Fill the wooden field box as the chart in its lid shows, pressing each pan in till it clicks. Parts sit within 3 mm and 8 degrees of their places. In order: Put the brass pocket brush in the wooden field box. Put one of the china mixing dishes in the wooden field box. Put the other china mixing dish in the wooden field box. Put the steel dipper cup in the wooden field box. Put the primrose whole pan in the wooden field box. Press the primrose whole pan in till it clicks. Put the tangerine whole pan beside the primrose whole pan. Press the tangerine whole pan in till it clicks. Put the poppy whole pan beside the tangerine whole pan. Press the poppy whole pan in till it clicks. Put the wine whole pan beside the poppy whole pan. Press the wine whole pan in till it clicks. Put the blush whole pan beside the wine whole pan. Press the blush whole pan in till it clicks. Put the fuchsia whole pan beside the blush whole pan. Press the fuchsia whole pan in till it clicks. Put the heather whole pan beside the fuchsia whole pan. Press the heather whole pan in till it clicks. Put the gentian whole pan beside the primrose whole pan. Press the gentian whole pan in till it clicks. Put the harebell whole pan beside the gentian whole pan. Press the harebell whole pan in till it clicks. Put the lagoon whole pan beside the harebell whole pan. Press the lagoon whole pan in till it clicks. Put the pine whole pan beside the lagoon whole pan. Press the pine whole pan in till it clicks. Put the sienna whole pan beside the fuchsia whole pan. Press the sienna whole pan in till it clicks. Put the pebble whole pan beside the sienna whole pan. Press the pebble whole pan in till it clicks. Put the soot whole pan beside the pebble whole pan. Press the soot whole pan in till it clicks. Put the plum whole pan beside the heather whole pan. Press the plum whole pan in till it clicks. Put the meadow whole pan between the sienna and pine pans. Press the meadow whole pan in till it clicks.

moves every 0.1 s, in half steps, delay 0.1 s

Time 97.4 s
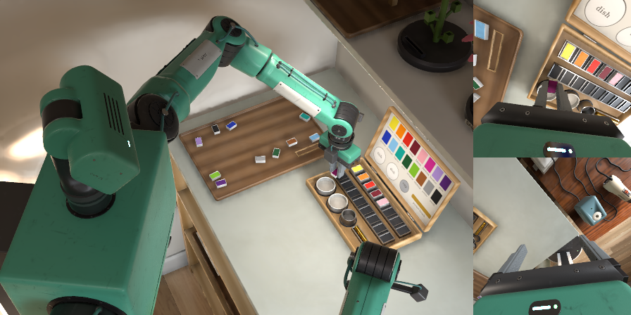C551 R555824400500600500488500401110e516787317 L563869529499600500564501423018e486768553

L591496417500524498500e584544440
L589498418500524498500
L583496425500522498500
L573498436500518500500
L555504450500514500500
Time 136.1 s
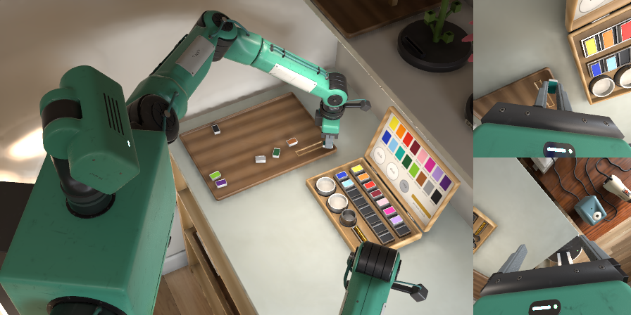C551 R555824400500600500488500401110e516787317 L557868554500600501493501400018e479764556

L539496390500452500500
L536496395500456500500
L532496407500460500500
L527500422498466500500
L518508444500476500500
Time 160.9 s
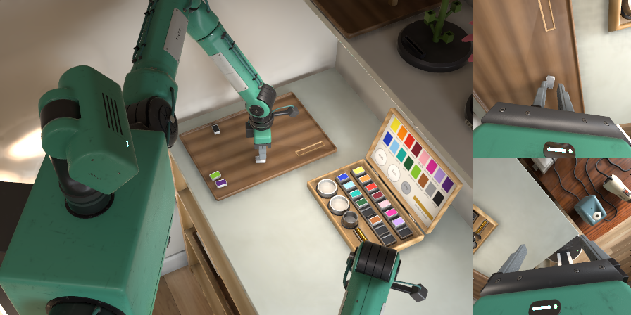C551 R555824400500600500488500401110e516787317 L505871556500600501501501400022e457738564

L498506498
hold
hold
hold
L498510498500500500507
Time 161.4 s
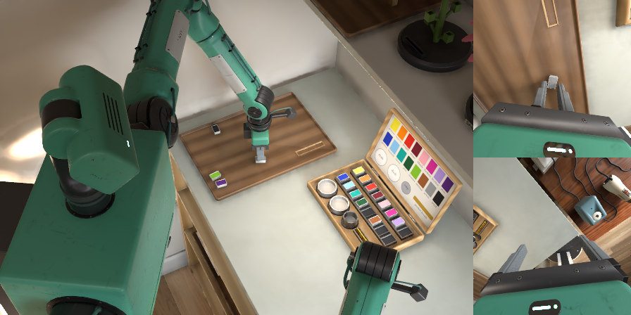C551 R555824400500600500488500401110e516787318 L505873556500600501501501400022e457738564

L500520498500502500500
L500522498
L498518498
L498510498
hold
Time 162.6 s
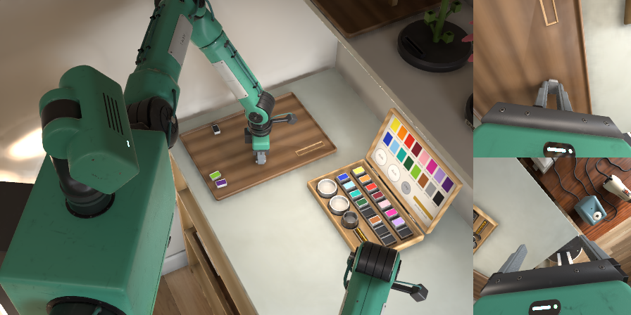C551 R555824400500600500488500401110e516787317 L505878556500600500500500400018e459743564

L501468496
L513456486500498500500
L531456470500494500500
L553472450500490500500
L573488434500488500500
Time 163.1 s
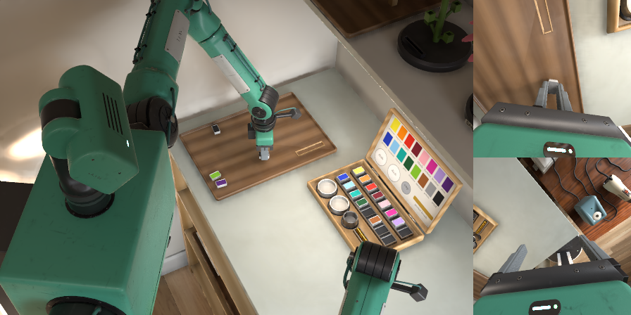C551 R555824400500600500488500401110e516787317 L510869551500600501504501400018e458740564

L587496424500486500500
L594498420500486500500
L595498416500484498500e559570482
L595496416500484498500
L598494414500484498500
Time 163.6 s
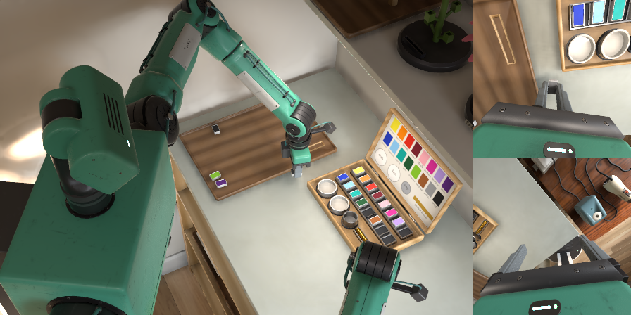C551 R555824400500600500488500401110e516787318 L535869530500600500517500402018e472758560

L595496416500484500500
L595498416500484500500
L593498417500486500500
L595496416500486498500e584554438
L592496419500484498500e583544434
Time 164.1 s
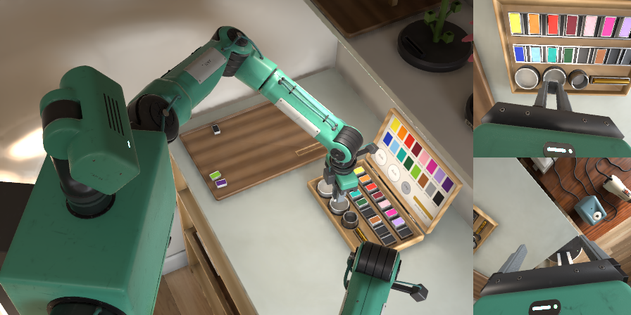C551 R555824400500600500488500401110e516787318 L562869508499600500531500405018e492774547

L586496422500486498500e577536432
L576498432500488500500
L556504448500490500500
L536510465500494498500
L518512483
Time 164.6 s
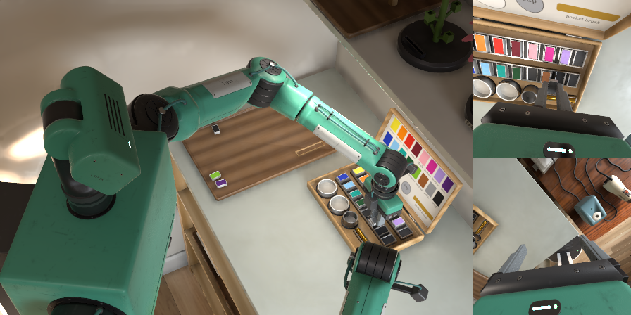C551 R555824400500600500488500401110e516787318 L583870490499600500542501409018e508782532

L503510495
L496506499
L496500499500498500500
hold
L498498498500500500500
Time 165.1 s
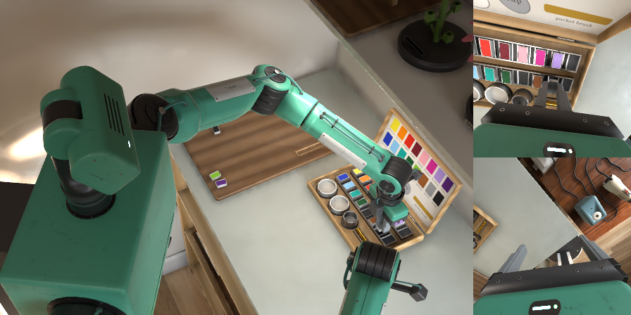C551 R555824400500600500488500401110e516787318 L584873489500600500543500410018e508783531

hold
L498504498
L496510497
L496512499500498500500
L498510500
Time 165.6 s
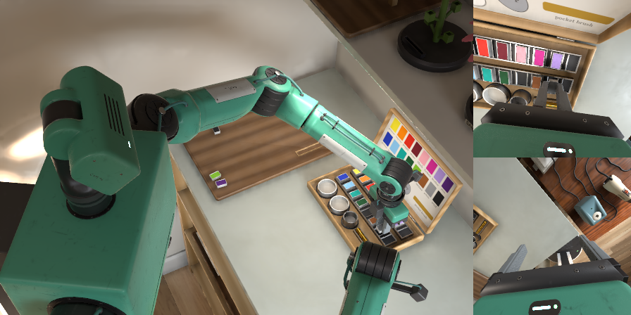C551 R555824400500600500488500401110e516787318 L585875489500600500543500410018e509784530

L498508498
L498506498
hold
hold
hold
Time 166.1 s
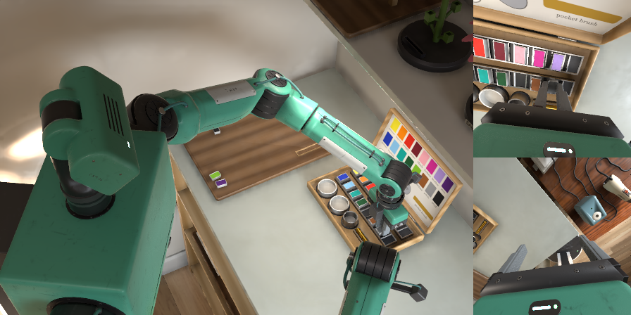C551 R555824400500600500488500401110e516787318 L585876489500600500544500410018e509785529

L496502499500500500510
L496502499500500500504
hold
hold
L498492498
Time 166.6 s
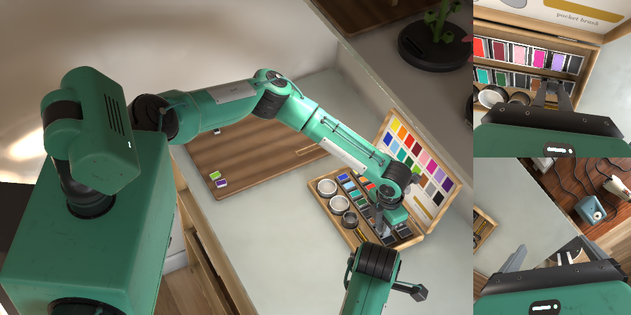C551 R555824400500600500488500401110e516787318 L585877489500600500544500410022e509785529

L498478498
L502474490
L506486481
L509500477
L505506485
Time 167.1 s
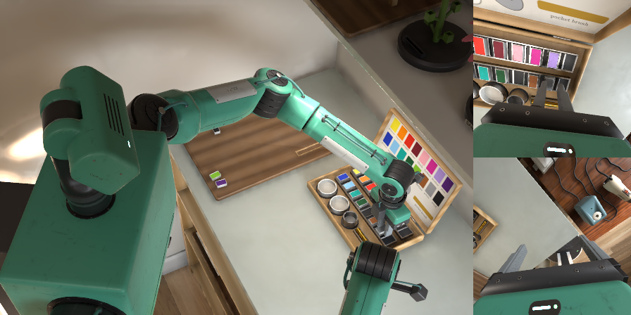C551 R555824400500600500488500401110e516787318 L586874486500600500544500410022e510785528

L501520494
L498542500
L496548499
L496550499
hold
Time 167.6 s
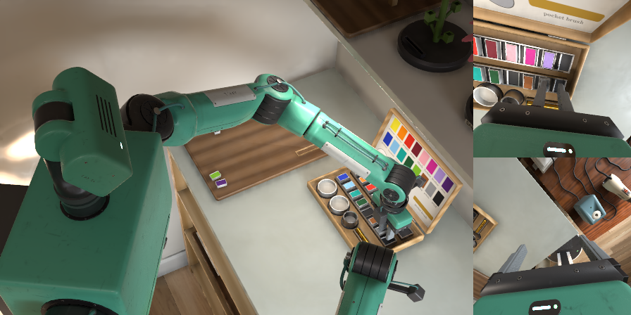C551 R554823400500600500488500401110e516787318 L587875485500600502544501410023e512787525

hold
hold
L496512501
L493480503e489484522
L481464512495494497500
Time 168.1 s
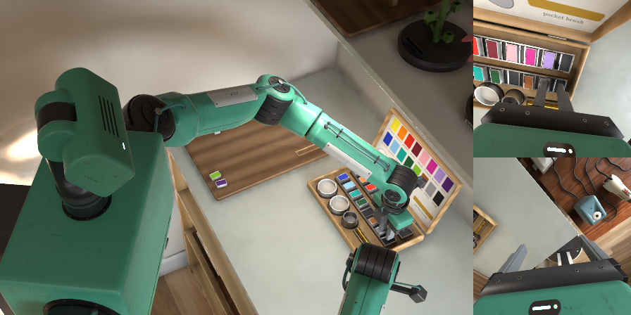C551 R556825400499600500487500401110e516787318 L587874486498600501544502410022e511785527

L462458527496488497500
L435472546498480498500
L422488561500474498500
L415500574500470500500
L414502578498468502500
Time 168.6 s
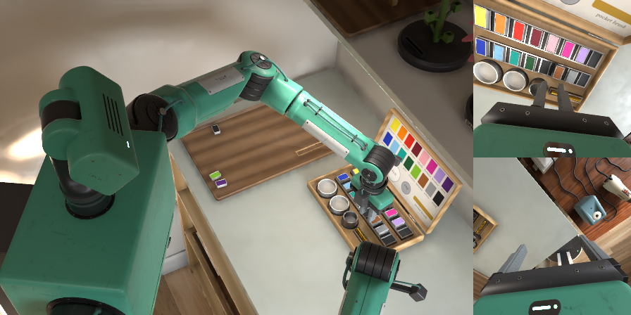C551 R555824400500600500488500401110e516787318 L570869500500600501561500421022e496778543

L408500579500466502500e430454559
L406498578500466500500
L406498578500466500500
L406498578500468500500
L406498578500468502500
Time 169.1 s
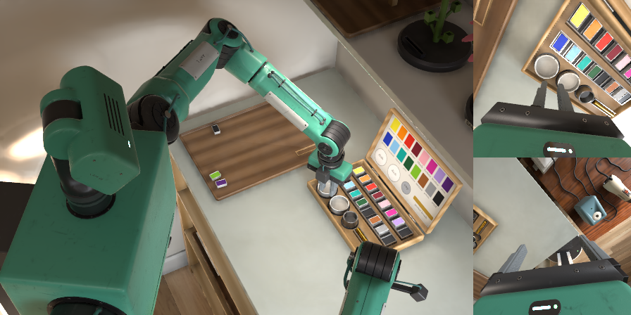C551 R555824400500600500488500401110e516787317 L545869522500600500583500444022e476763558

L408500579500466502500
L408500581500466500500
L406500578500466500500
L406500578500466500500
L406498580500466502500
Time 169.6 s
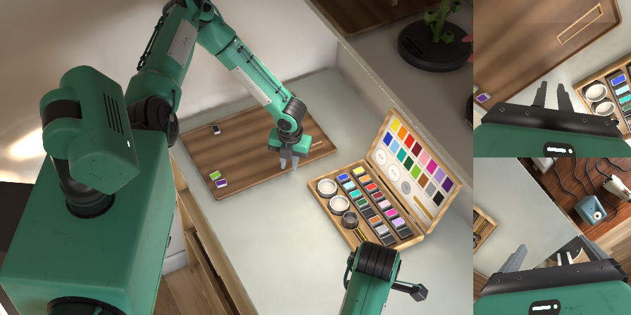C551 R555824400500600500488500401110e516787318 L520869544500600500596500473022e461745564

L406498578500468502500
L406500578500468500500
L408500579500466500500
L408500581500466500500e476464499
L408500579500468500500
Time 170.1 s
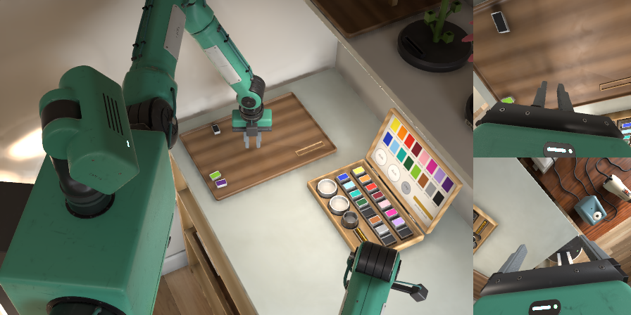C551 R555824400500600500488500401110e516787318 L495869566500600500600500505022e453731564

L408498577500468500500
L413498572500468502500
L425500564500472500500
L443508547500480500500
L460514533500486500500
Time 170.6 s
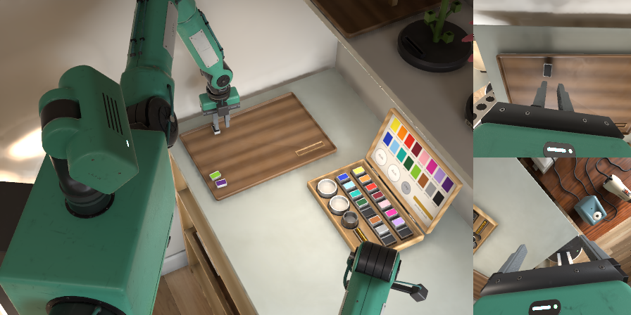C551 R555824400500600500488500401110e516787317 L473870585500600500595500531022e449728564

L481514514500492500500
L493512503
hold
hold
hold
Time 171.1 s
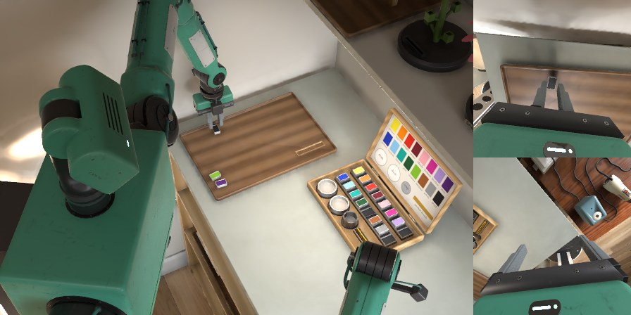C551 R555824400500600500488500401110e516787317 L471873587500600500594500534022e449730564

L496510497500502500507
L496520497
L498522498
L500518500
L498510498
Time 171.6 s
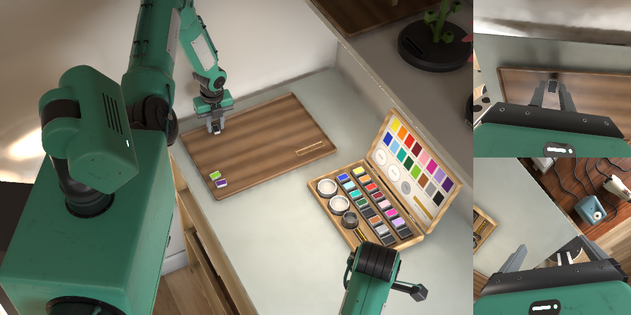C551 R555824400500600500488500401110e516787318 L471877587500600500594500533029e451734564

hold
hold
hold
L498498500500500500471
hold
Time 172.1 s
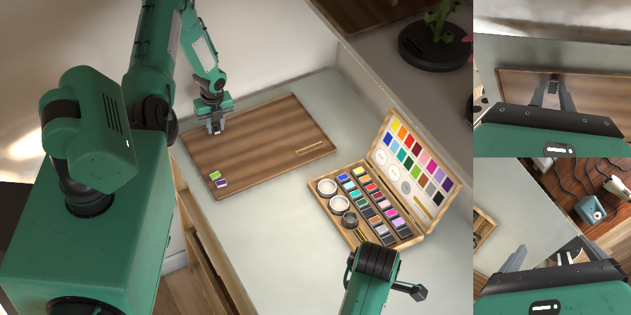C551 R555824400500600500488500401110e516787317 L471878587500600500594500533023e451735564

hold
hold
L498494498
L498482498
L501468496
L512458484500506500500
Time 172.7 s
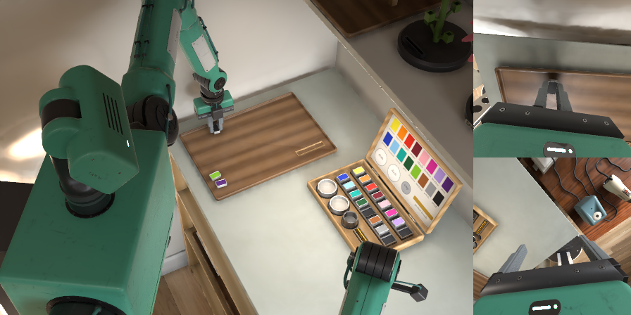C551 R555824400500600500488500401110e516787317 L471876587500600500594500533018e450732564

L529454469500514500500
L552470448500520500500
L572488431500526500500
L582498421500532500500
L589498416500534498500
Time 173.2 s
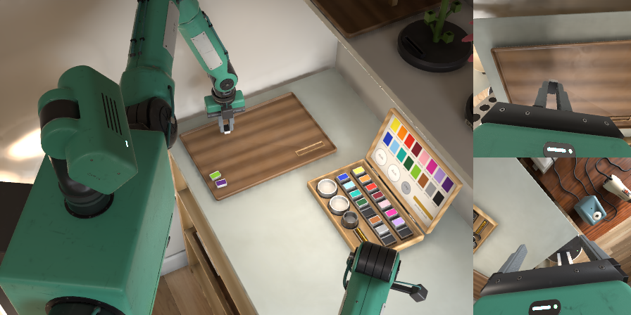C551 R555824400500600500488500401110e516787317 L485869574499600500599501516018e453728563

L589496414500534498500
L590496413500536498500
L590496413500536498500
L592496413500534498500
L592496413500534500500
